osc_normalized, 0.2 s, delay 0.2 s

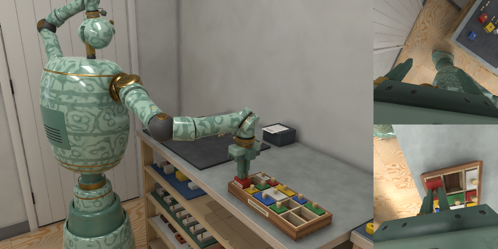R 171 -702 84, 0 1 -100, 94 -35 0, 13. L 286 239 485, 10 0 -100, 0 -100 0, 110. Base. Camera -803 -1235 680, 73 59 -34, 63 -78 -1

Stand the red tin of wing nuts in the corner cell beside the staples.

[-0.004, 0.000, -0.032, 0.000, 0.000, 0.000, 0.99, 0.000, 0.000, 0.000, 0.000, 0.000, 0.000, -1.00, 0.000, 0.000, 0.000]
